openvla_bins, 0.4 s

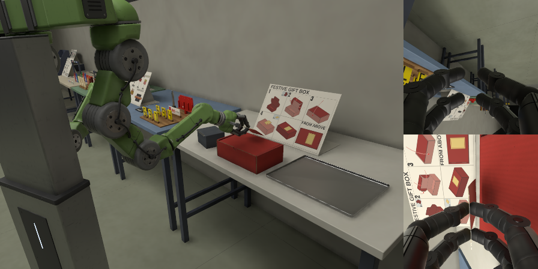R 188 -34 1257, 74 19 65, -31 95 7, 0, tips 18 -7 146, 18 4 145, -18 5 145, -18 -6 145. L -518 -99 1551, -10 41 91, -97 14 -17, 14, tips 18 15 146, 18 -15 147, -18 -15 146, -18 15 147. Base. Camera 598, -7 -93 -36

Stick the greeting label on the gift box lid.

123 147 132 126 125 130 0 128 128 128 128 128 128 128 128 128 128 128 128 128 128 128 128 128 128 27 128 128 128 128 128 128 128 128 128 128 128 128 128 128 128
